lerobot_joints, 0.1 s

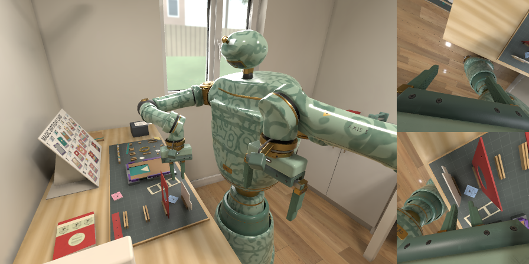R joints 88 23 -86 118 -136 109 -10, 382 -33 114, 0 8 -100, 93 -36 -3, 26. L joints 107 79 -77 135 153 -130 105, 336 319 250, -1 0 -100, -1 -100 0, 110. Torso joints 287. Base. Camera 664 515 555, -52 -76 -39, -83 56 1
{"right_j1.pos": 87.6, "right_j2.pos": 23.2, "right_j3.pos": -86.4, "right_j4.pos": 117.6, "right_j5.pos": -135.6, "right_j6.pos": 109.0, "right_j7.pos": -10.3, "right_grip.pos": 24, "left_j1.pos": 106.8, "left_j2.pos": 78.5, "left_j3.pos": -76.7, "left_j4.pos": 134.8, "left_j5.pos": 153.4, "left_j6.pos": -130.2, "left_j7.pos": 105.1, "left_grip.pos": 100, "t1.pos": 287.3, "forward.pos": 0.0, "left.pos": 0.0, "turn_left.pos": 0.0}

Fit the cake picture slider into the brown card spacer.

{"right_j1.pos": 90.3, "right_j2.pos": 15.5, "right_j3.pos": -89.1, "right_j4.pos": 112.6, "right_j5.pos": -134.2, "right_j6.pos": 110.0, "right_j7.pos": -15.1, "right_grip.pos": 24, "left_j1.pos": 106.9, "left_j2.pos": 78.5, "left_j3.pos": -76.7, "left_j4.pos": 134.8, "left_j5.pos": 153.5, "left_j6.pos": -130.1, "left_j7.pos": 105.1, "left_grip.pos": 100, "t1.pos": 287.3, "forward.pos": 0.0, "left.pos": 0.0, "turn_left.pos": 0.0}
